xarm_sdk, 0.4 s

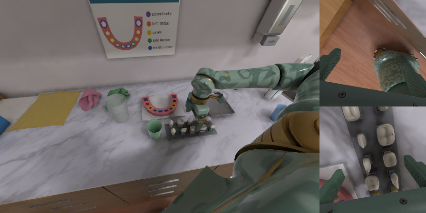R 340 -390 72, 1 0 -100, -87 49 -1, 108. L 407 336 56, 0 0 -100, 0 -100 0, 110. Base. Head -38 45. Camera 158 -50 508, 56 -43 -71, -61 -79 0
right.set_servo_cartesian([340.1, -389.6, 72.4, -179.4, 0.2, -119.3])
right.set_gripper_position(833)
left.set_servo_cartesian([406.5, 335.7, 55.7, 180.0, 0.0, 0.1])
left.set_gripper_position(850)
base.move(0.0, 0.0, 0.0)
head.move(-37.9, 45.1)

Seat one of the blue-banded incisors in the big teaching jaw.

right.set_servo_cartesian([349.9, -395.0, 88.0, -179.5, 0.1, -119.3])
left.set_servo_cartesian([406.5, 335.7, 55.8, 180.0, 0.0, 0.1])
head.move(-37.8, 45.1)
